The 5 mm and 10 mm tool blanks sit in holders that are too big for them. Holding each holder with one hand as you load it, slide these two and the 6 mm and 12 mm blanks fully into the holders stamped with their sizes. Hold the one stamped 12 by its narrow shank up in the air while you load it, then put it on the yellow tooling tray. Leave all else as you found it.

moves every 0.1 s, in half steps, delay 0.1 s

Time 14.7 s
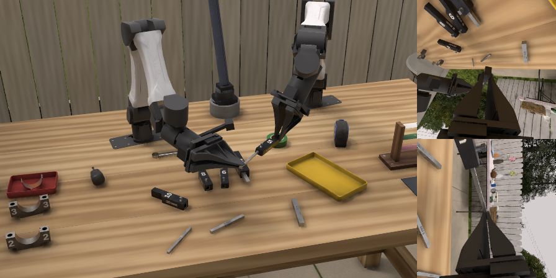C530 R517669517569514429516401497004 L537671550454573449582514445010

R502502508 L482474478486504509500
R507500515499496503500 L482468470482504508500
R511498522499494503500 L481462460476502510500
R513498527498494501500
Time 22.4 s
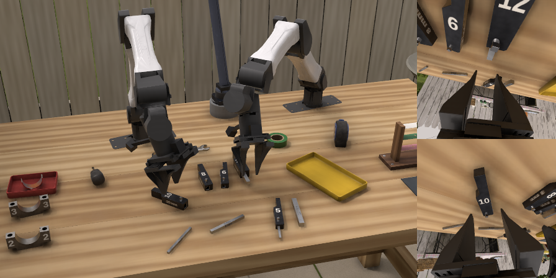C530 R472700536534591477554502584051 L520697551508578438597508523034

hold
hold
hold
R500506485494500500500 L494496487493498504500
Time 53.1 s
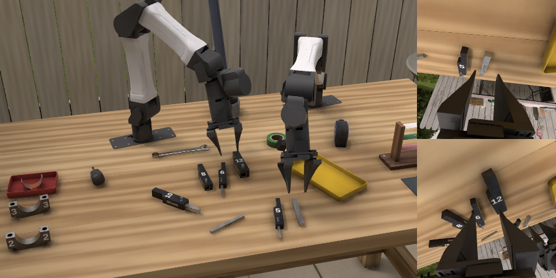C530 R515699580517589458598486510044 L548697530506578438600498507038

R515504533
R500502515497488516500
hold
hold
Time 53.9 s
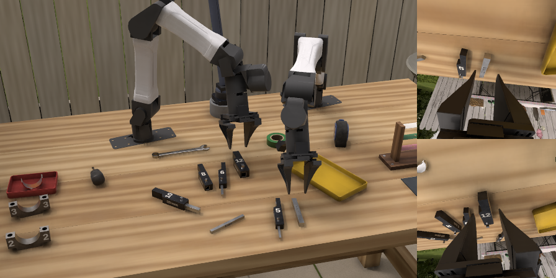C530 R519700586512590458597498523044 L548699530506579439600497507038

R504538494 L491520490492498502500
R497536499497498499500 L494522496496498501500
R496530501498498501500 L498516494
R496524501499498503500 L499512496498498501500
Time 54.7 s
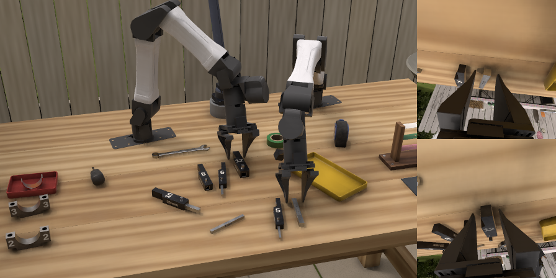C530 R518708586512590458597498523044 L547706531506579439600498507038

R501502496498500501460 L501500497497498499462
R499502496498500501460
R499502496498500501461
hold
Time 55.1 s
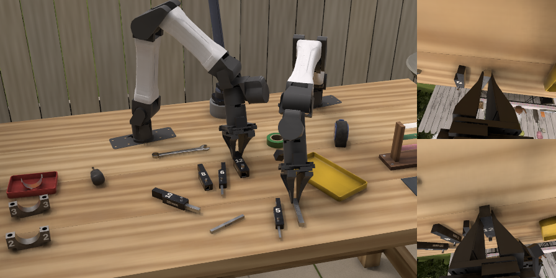C530 R518708586512590458597497523018 L547706531507579439600497507011

R497500499 L499496498498498501500
R490490501500496506500 L500492506504502499500
R482476504501494510500 L499480511506510498500
R486454502501486508500 L496450493499526498500
R501436502499476503500 L495422472489546497500
R521426500496462495500 L514404458477570493500
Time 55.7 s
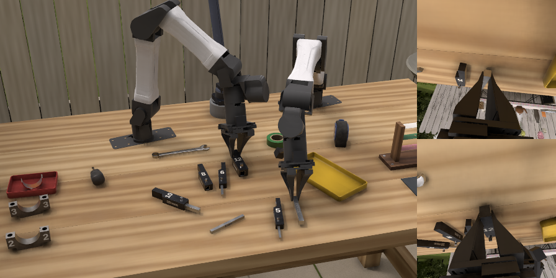C530 R517706586511591459597499524018 L548704531506579439600497505011

R536428501497450490500 L543398457468590485500
R537434503499440492500 L576398467459600477500
R532442507500434494500 L597402475448606470500
R528444508501430496500 L606404489440606465500
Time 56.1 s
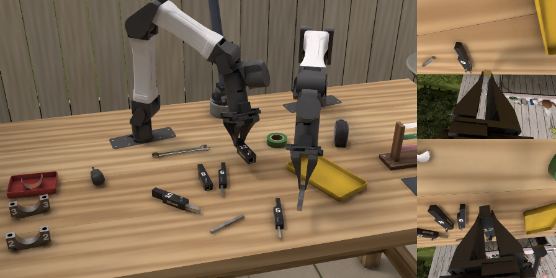C530 R521696587521590461591497540018 L554692527490575434597492476011

R526444508501428496500 L607404499433604461500
R529446505501428496500 L597400509425600457500
R532448502503428495500 L584396519418596453500
R535450499502428493500 L565396532413592450500
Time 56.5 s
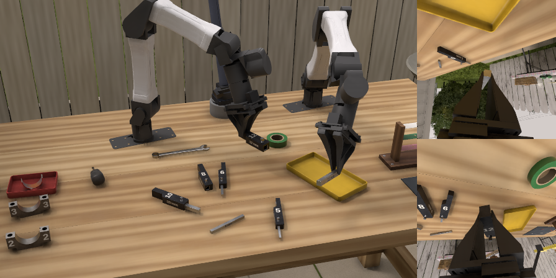C530 R524689587532590470575494565018 L574683531471564429577471443011

R537450498504428494500 L554396544409588447500
R537450497504428494500 L543398555406582444500
R536448495506428494500 L534398565403576441500
R536450495507428496500 L523402577401572440500
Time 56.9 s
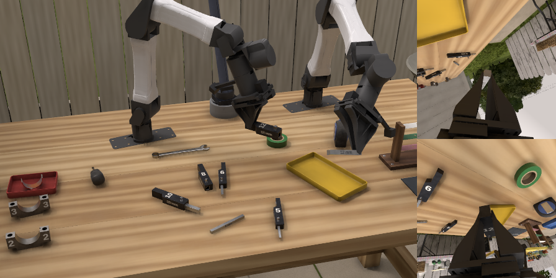C530 R529681586541589483553492585018 L587674540457548424544438435011

R536452495507430496500 L512406584400566438500
R544450492506434494500 L505410593400562438500
R551452488506442492500 L497418600403554439500
R555456482503454491500 L494434599415542444500
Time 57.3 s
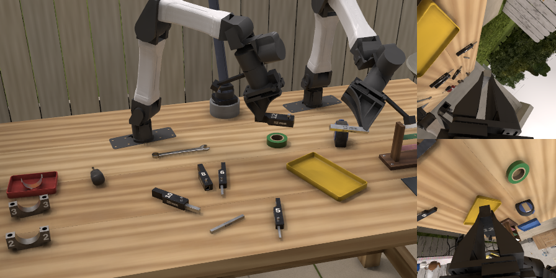C530 R535674584546589498526489596018 L593666554446532422510411456011

R553462483501466489500 L492452591430530453500
R541472489501478491500 L487466571449520466500
R526482496 L482478550465510478500
R515488500 L479482528479508486500
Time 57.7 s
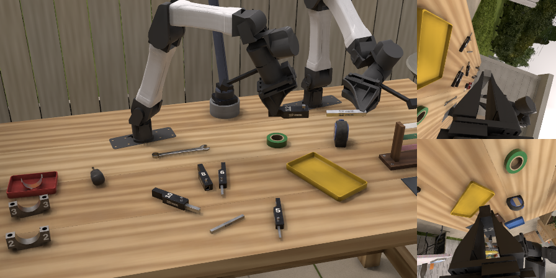C530 R543668580549587505509489599018 L594663569441521422486402484011

R509492503503494495500 L479482513485506492500
L485482505
hold
hold
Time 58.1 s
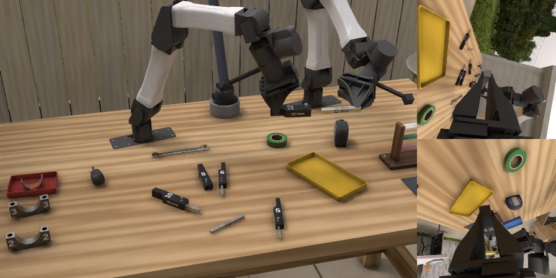C530 R544668579548587507507488599018 L592662573440519423481402490011

hold
L489482497489500499500
L482478497488496502500
L474482498
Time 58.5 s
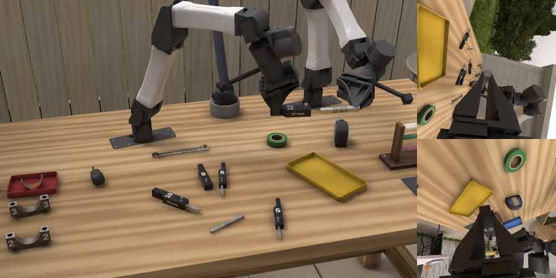C530 R544668580548587507507488599018 L590662573439519423481402491011

L475482500
R511492501 L473484500490498501500
R513490500499496492500 L473486502492502501500
R521486500498494488500 L476488504494504502500
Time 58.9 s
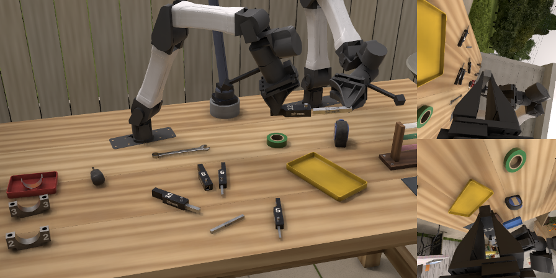C530 R544668579548587507507488599018 L585663574439517422482402493011

R529482499499494484500 L478490503497506503500
R534482500498494482500 L484492501499508503500
R534482500 L486490496
R534484502500492481500 L489480493494506502500
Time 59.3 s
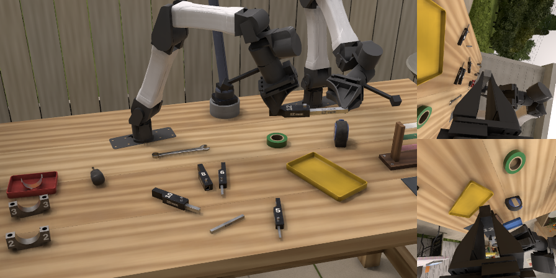C530 R543668580547588508507488599018 L584663574439516422483402493011

R532484502 L493468490490504503500
R530484503 L498456488487500504500
R528486502 L505448488483494507500
R527486500 L501456497482490510500
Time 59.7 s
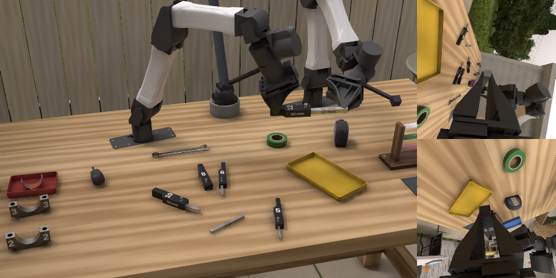C530 R544668580549587508506488599018 L584662573439516423484402492011

R525484498500494485500 L497470511485490513500
R521486500500496487500 L490486522488492514500
R520486498498496488500 L491496524491494511500
L489496518
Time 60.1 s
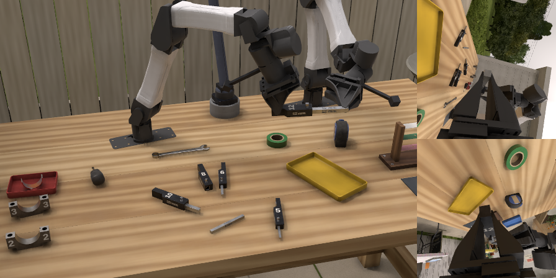C530 R545667580550586508505488599018 L584662574442512419489401493011

R522486495 L489492512495502504500
hold
hold
R539480492495496478500 L486490509497504499500
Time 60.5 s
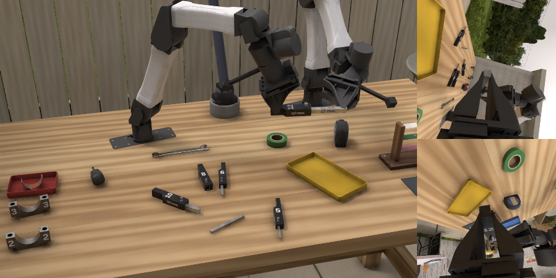C530 R544668580549587508505487599018 L584662575444510417493400493011

R550474492494496475500 L481492512500504500500
R552472492493494473500 L476490512
L473488509499504503500
R544474488 L466488507497504503500
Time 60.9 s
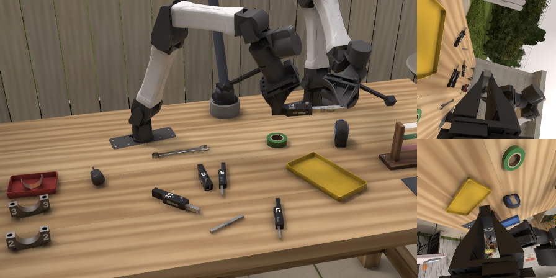C530 R545667580551586509504487599018 L583662576446510416493401493011

R542474488493496477500 L459490505495504504500
R538476488493496479500 L457488503495504504500
R534478489496498480500 L454486502493504504500
R532478490 L454486500493502504500
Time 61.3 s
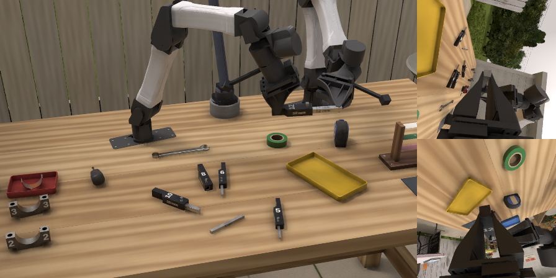C530 R545668580550586508504488599018 L579662576447510416493401493011

R531478492496498482500 L453488503
L449488506496506506500
R534478493 L450488508495508504500
R527480493497498484500 L465488507495506504500
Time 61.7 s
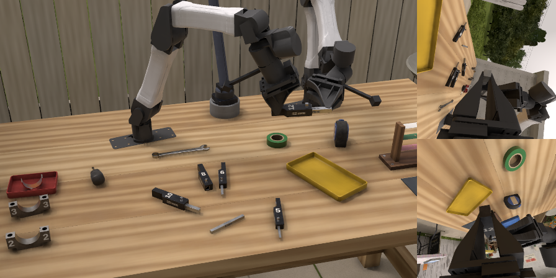C530 R545668580550586508505488599018 L573662576447509416493400493011

R522482495496498489500 L480488504495504504500
R522482495
hold
hold
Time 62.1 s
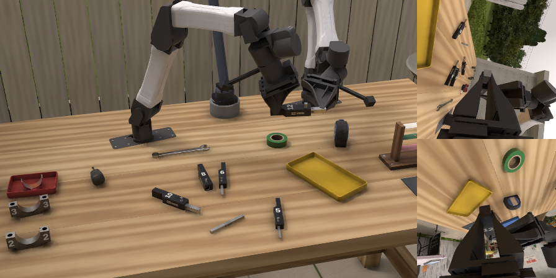C530 R544668580549587509505487599018 L570662577447509416494400493011

L492486502494504502523
hold
hold
L494490502496502501500
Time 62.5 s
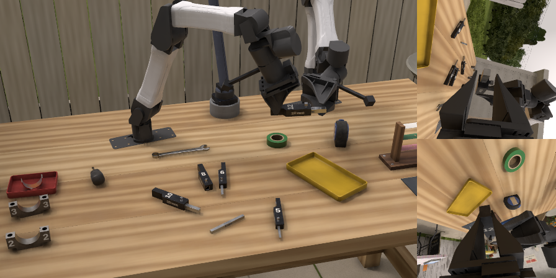C530 R544668580549587509505488599018 L570662577446508416494400494034

hold
hold
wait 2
R519484494496500489500 L501512510504504501500
R518484492497502490500 L504526520510508499500
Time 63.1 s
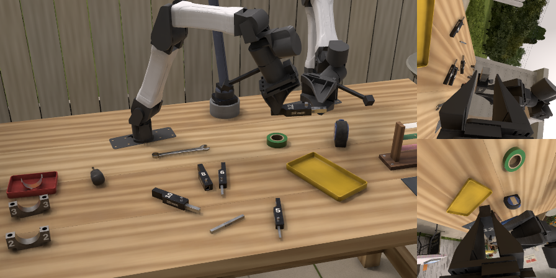C530 R544667580549587508505488599018 L569661577446508416494400495034

R521488487497512490500 L514530531512508498500
R527492481496526493500 L523526539512506498500
R541506470495548497500 L535518543510500499500
R559522460494570500500 L544510545506494500500
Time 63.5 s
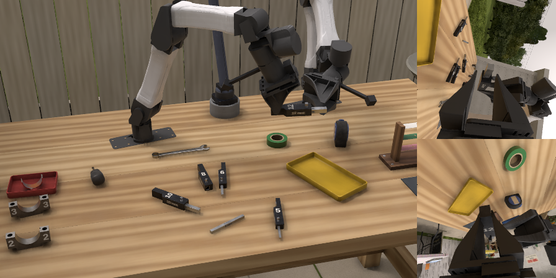C530 R544667580549587507507488599018 L572663580445510417494400492034

R580542453492588501500 L546508544504490501500
R597558450489602499500 L541506543504488499500
R609570448486608494500 L538502545502488499500
R614574449482608491500 L533498544499488498500
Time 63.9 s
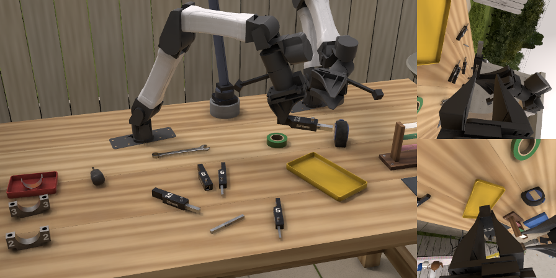C530 R550675577542590492538491592018 L580662586451509414494400492034

R610576458481598487500 L527498539497488499500
R601572469481582485500 L521500533497490499500
R582560482483560487500 L514500525497494499500
R564544490 L509502516500496500500
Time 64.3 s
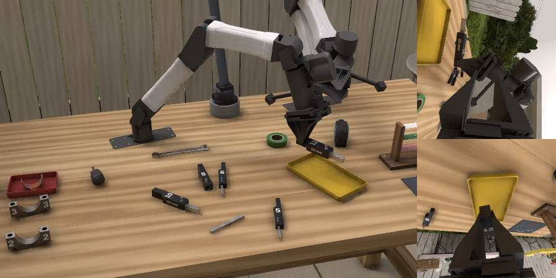C530 R564689573531590471573497569018 L585659592457507410494400495034

R547522489 L505506509
R533504485490514489500
L499510503
R524486482
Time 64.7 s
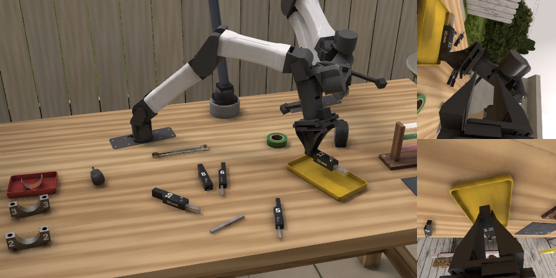C530 R569696575527590465581499558018 L586659594459506409493400497034

hold
R524486484
R534486481490506482500
R543490478488506476500
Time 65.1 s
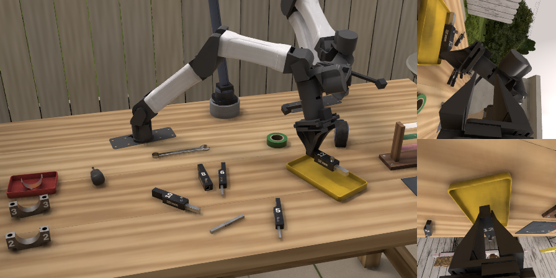C530 R570696574527589464582498557018 L586659594459506409493400497034

R538510481489506478500
R529520486490506482500
R525524486491506486500
R522522484493504490500
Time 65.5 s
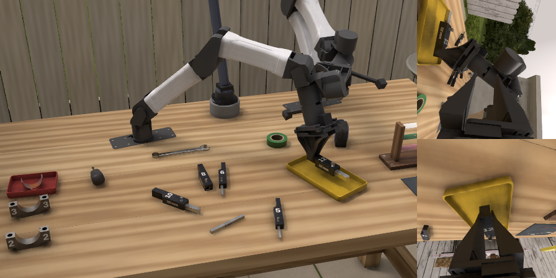C530 R571701574528589463582497557018 L586659594459506409493400497034

R522514484493504490500
R520508485491504492500
R517506486
hold
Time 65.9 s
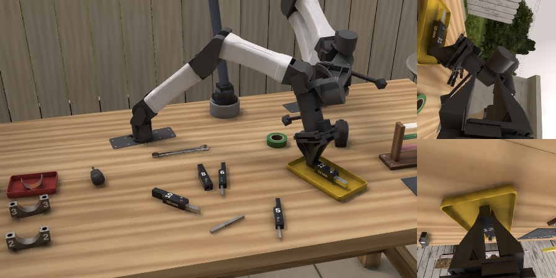C530 R571705574528589464583497556018 L586659594459506409493400496034

hold
R517494486493504492520
hold
R513494489
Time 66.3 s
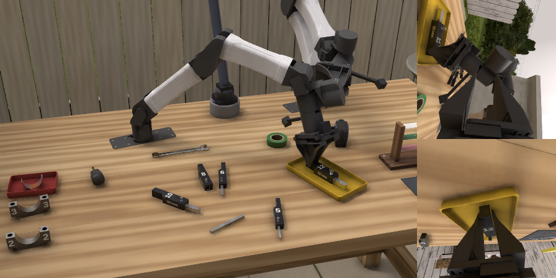C530 R571706574528588462583497556037 L586659594459506409493400496034

R508496493496502495500
hold
hold
hold
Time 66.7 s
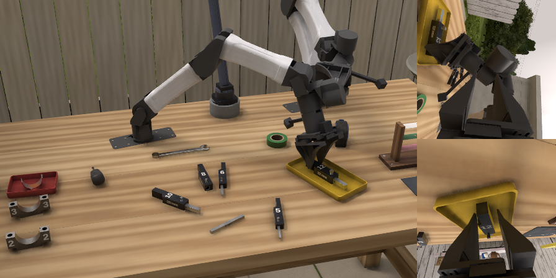C530 R572706573529587461583497556038 L586659594459506409493400496034

hold
R489490504501502504500
R475482508504502511522
R468462510502502514500
R464442512
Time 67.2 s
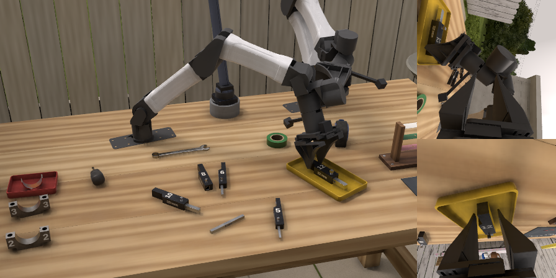C530 R572705573529588461583497556051 L586659594459506409493400496034

R454428515
R446414515
R438408518
R435412519501502502500
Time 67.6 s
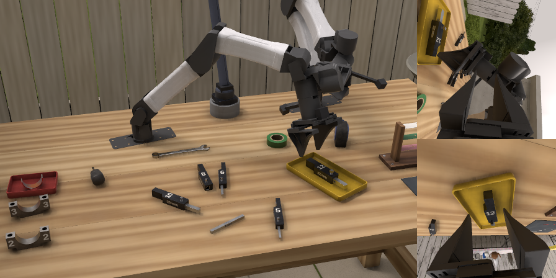C530 R566692575527588462583499556060 L586659594459506409493400496034

R441428519
R454448515500502500500
R473468509
hold
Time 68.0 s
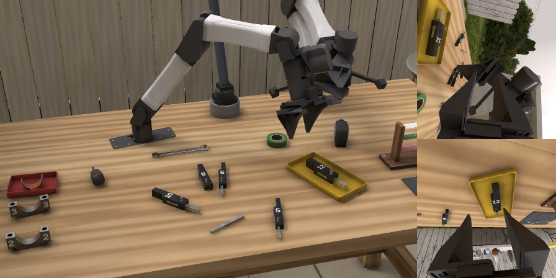C530 R560683577527588461583499556060 L586659594459506409493400496034

hold
hold
hold
hold
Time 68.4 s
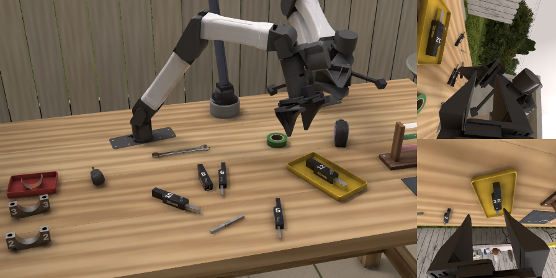C530 R559682577527588461583499556060 L586659594459506409493400496034

hold
hold
hold
hold
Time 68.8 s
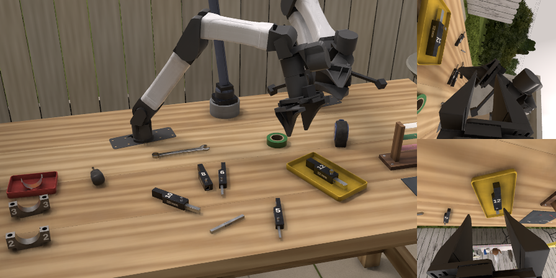C530 R559682577527588461583499556060 L586659594459506409493400496034

hold
hold
hold
hold
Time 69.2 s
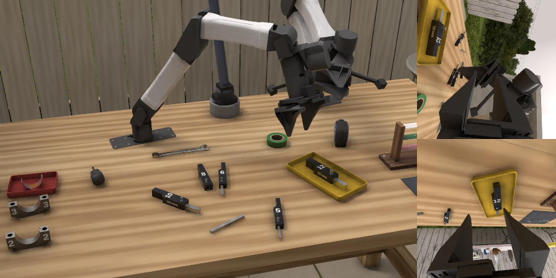C530 R559682577527588461583499556060 L586659594459506409493400496034

done
